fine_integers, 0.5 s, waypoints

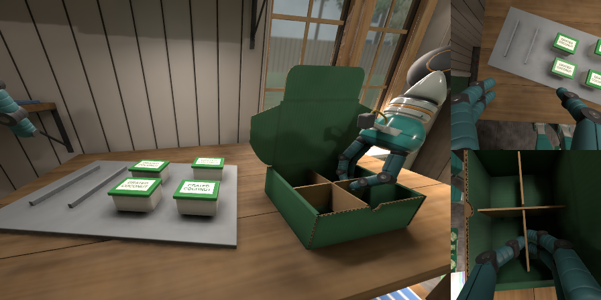R 423 -335 57, 2 38 -93, 100 1 2, 0, tips 0 -7 145, 12 6 146, -12 7 146. L 409 255 203, 37 2 -93, 5 -100 0, 100, tips 0 59 146, 12 -57 146, -12 -58 146. Base. Head -10 22. Camera 196 -16 243, 92 -16 -37, -17 -99 0
42268,-33454,5684,-20006,-20378,-4150,0,0,-739,14456,1151,643,14614,-1152,656,14614,40903,25518,20346,-30709,-791,-5839,10000,0,5941,14567,1151,-5730,14626,-1152,-5809,14636,0,0,0,-1681,3811

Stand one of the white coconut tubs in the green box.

42287,-33426,5134,-20003,-20372,-4148,0,0,1470,13238,1152,-1340,13572,-1152,-1179,13674,40902,25515,20346,-30710,-790,-5839,9997,0,5848,14539,1152,-5765,14621,-1152,-5823,14612,2,-1,0,-1683,3811
